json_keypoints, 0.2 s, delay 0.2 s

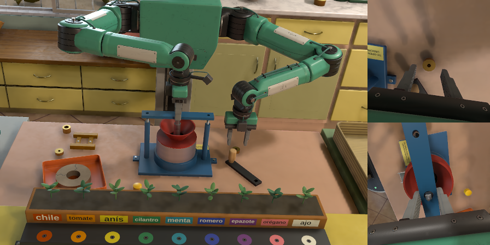R 571 -6 984, 0 0 -100, 100 0 0, 33. L 510 225 830, -1 0 -100, 0 100 0, 50. Base. Camera 1823 -74 1791, -83 6 -56, 3 100 6
{"right": {"points": [570.0, -6.9, 1104.0, 544.2, -6.6, 983.9, 596.9, -6.3, 984.1]}, "left": {"points": [510.6, 224.1, 950.3, 510.1, 259.7, 830.5, 509.9, 189.6, 830.2]}, "base": [0.0, 0.0, 0.000]}

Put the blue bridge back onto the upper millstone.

{"right": {"points": [569.5, -6.4, 1094.3, 560.2, -6.0, 974.2, 580.2, -5.9, 974.4]}, "left": {"points": [510.5, 224.1, 950.4, 510.0, 259.7, 830.6, 509.8, 189.5, 830.3]}}
